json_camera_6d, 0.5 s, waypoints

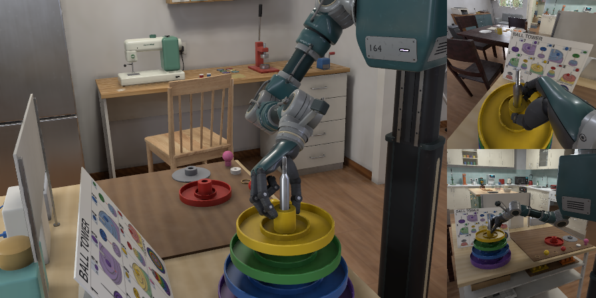R 112 115 925, 21 96 -21, -94 13 -31, 32, tips 17 21 125, 24 69 126, 6 68 126, -10 43 56, -22 42 51. Base. Camera 616, -5 -94 -33
{"arm": {"position": [0.112, 0.115, 0.925], "rotation": [0.269, -0.265, -0.926, -0.941, 0.132, -0.311], "gripper": 0.032, "thumb": [0.017, 0.021, 0.125], "index": [0.024, 0.069, 0.126], "middle": [0.006, 0.068, 0.126], "ring": [-0.010, 0.043, 0.056], "little": [-0.022, 0.042, 0.051]}, "base": [0.000, 0.000, 0.000]}

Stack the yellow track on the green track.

{"arm": {"position": [0.114, 0.116, 0.927], "rotation": [0.265, -0.264, -0.927, -0.941, 0.139, -0.309], "gripper": 0.036, "thumb": [0.017, 0.018, 0.125], "index": [0.024, 0.071, 0.126], "middle": [0.006, 0.070, 0.126], "ring": [-0.010, 0.043, 0.056], "little": [-0.022, 0.042, 0.051]}, "base": [0.000, 0.000, 0.000]}
